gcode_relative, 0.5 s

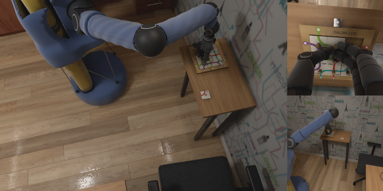R 630 -619 819, 0 -1 -100, 25 97 0, 1, tips 0 -13 177, 15 14 179, -15 8 177. Base. Camera 5 -1180 1994, 14 38 -91, 89 -45 -5

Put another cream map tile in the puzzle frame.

G91 G1 X-0.1 Y-0.3 Z-0.2 A0.0 B0.0 C0.0 S17.0
M100 (thumb) 0.0 -8.7 0.3
M100 (index) 0.0 8.4 0.2
M100 (middle) 0.0 9.7 0.9
